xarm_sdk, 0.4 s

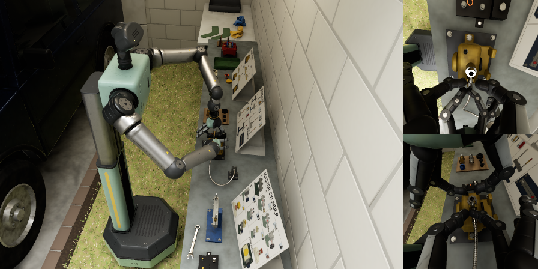R 493 127 115, 0 84 -54, 100 1 0, 0, tips 0 -12 144, 23 91 138, 0 3 145, -23 91 138. L 495 171 125, 5 -1 -100, 100 1 5, 14, tips 0 17 129, 23 -102 129, 0 -15 131, -23 -102 129. Base. Camera 491 -1292 1398, -4 76 -65, 100 7 3
right.set_servo_cartesian([493.0, 126.7, 114.6, -179.9, -57.4, 90.2])
right.set_gripper_position(0)
right.move_thumb(0.0, -11.7, 143.9)
right.move_index(23.0, 90.9, 138.0)
right.move_middle(0.0, 3.1, 144.9)
right.move_ring(-23.0, 90.9, 138.0)
left.set_servo_cartesian([495.0, 171.3, 125.4, 177.3, 0.5, 90.4])
left.set_gripper_position(93)
left.move_thumb(0.0, 16.5, 129.2)
left.move_index(23.0, -102.2, 129.1)
left.move_middle(0.0, -14.9, 130.8)
left.move_ring(-23.0, -102.3, 129.4)
base.move(0.0, 0.0, 0.0)

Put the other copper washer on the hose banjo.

right.set_servo_cartesian([492.8, 126.4, 110.9, -179.6, -57.0, 89.9])
right.move_thumb(0.0, -9.4, 143.4)
right.move_index(23.0, 91.4, 137.6)
right.move_middle(0.0, 2.2, 145.2)
right.move_ring(-23.0, 91.4, 137.6)
left.set_servo_cartesian([492.6, 239.2, 124.5, 177.9, 0.1, 79.6])
left.set_gripper_position(95)
left.move_thumb(0.0, 16.4, 129.2)
left.move_index(23.0, -102.3, 128.7)
left.move_middle(0.0, -15.4, 131.3)
left.move_ring(-23.0, -102.3, 129.5)
